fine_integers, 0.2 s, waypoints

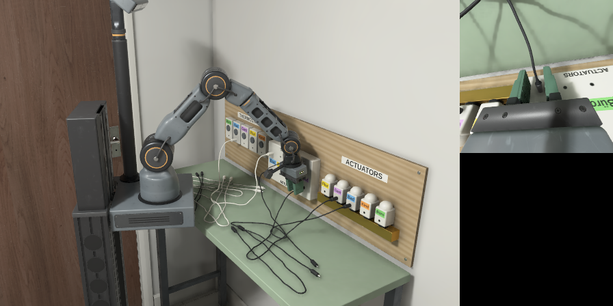R 555 -4 119, 16 8 -98, -43 90 0, 27. Base. Camera 159 -1516 837, 9 93 -35, 99 -10 0
55481,-359,11939,-6489,28913,602,2651,0,0,0

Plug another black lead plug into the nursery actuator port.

55449,-291,11884,-6492,28912,601,2651,6,0,4
